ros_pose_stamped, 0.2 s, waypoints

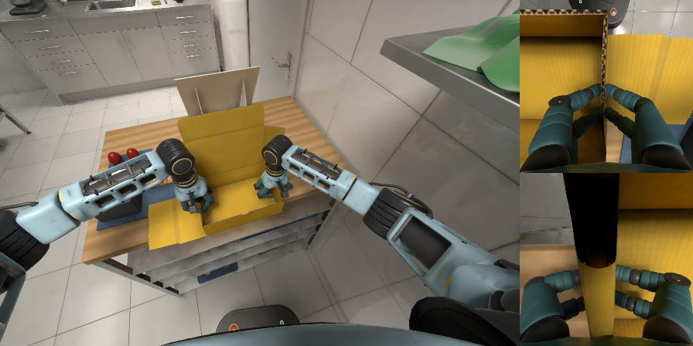R 504 -94 899, 1 1 -100, -23 97 1, 8, tips 19 -12 107, 19 12 106, -19 11 106, -19 -12 106. L 451 149 955, 1 0 -100, -23 97 -1, 0, tips 19 3 130, 19 -11 130, -19 -11 129, -19 3 127. Base. Head -6 52. Camera 123 -7 1511, 61 -7 -79, -11 -99 0
right_pose: {position: {x: 0.5037, y: -0.0938, z: 0.8990}, orientation: {x: -0.116, y: 0.993, z: 0.004, w: 0.005}}
right_gripper: {position: 0.0077}
right_thumb: {thumb_x: 0.0185, thumb_y: -0.0122, thumb_z: 0.1067}
right_index: {index_x: 0.0186, index_y: 0.0116, index_z: 0.1058}
right_middle: {middle_x: -0.0186, middle_y: 0.0112, middle_z: 0.1061}
right_ring: {ring_x: -0.0186, ring_y: -0.0124, ring_z: 0.1062}
left_pose: {position: {x: 0.4510, y: 0.1495, z: 0.9550}, orientation: {x: -0.115, y: 0.993, z: -0.003, w: 0.003}}
left_gripper: {position: 0.0000}
left_thumb: {thumb_x: 0.0187, thumb_y: 0.0030, thumb_z: 0.1297}
left_index: {index_x: 0.0186, index_y: -0.0113, index_z: 0.1300}
left_middle: {middle_x: -0.0186, middle_y: -0.0110, middle_z: 0.1289}
left_ring: {ring_x: -0.0186, ring_y: 0.0032, ring_z: 0.1272}
base: {forward: 0.0000, left: 0.0000, turn_left: 0.000}
head: {pan: -0.106, tilt: 0.907}

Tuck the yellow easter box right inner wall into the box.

right_pose: {position: {x: 0.5034, y: -0.0951, z: 0.8924}, orientation: {x: -0.115, y: 0.993, z: 0.004, w: 0.002}}
right_gripper: {position: 0.0283}
right_thumb: {thumb_x: 0.0185, thumb_y: -0.0278, thumb_z: 0.1111}
right_index: {index_x: 0.0186, index_y: 0.0261, index_z: 0.1113}
right_middle: {middle_x: -0.0186, middle_y: 0.0277, middle_z: 0.1116}
right_ring: {ring_x: -0.0186, ring_y: -0.0284, ring_z: 0.1117}
left_pose: {position: {x: 0.4530, y: 0.1490, z: 0.9584}, orientation: {x: -0.115, y: 0.993, z: -0.001, w: 0.000}}
left_thumb: {thumb_x: 0.0187, thumb_y: 0.0000, thumb_z: 0.1287}
left_index: {index_x: 0.0186, index_y: -0.0078, index_z: 0.1290}
left_middle: {middle_x: -0.0186, middle_y: -0.0075, middle_z: 0.1279}
left_ring: {ring_x: -0.0186, ring_y: 0.0012, ring_z: 0.1267}
